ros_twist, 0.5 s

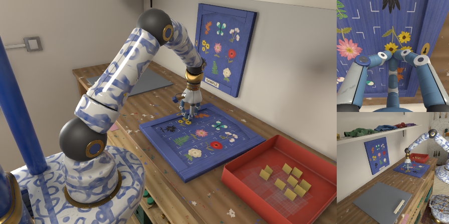R 557 149 44, 0 2 -100, 55 83 2, 7, tips 0 -12 146, 10 5 147, -10 6 146. Base. Camera -29 -462 593, 51 68 -53, 81 -59 3

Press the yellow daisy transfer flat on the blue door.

twist: {linear: {x: -0.075, y: -0.036, z: -0.008}, angular: {x: -0.19, y: 0.14, z: -0.20}}
gripper: {position: 0.007}
thumb: {thumb_x: 0.000, thumb_y: 0.000, thumb_z: 0.000}
index: {index_x: 0.000, index_y: 0.000, index_z: 0.000}
middle: {middle_x: 0.000, middle_y: 0.000, middle_z: 0.000}
cmd_vel: {linear: {x: 0.000, y: 0.000}, angular: {z: 0.000}}
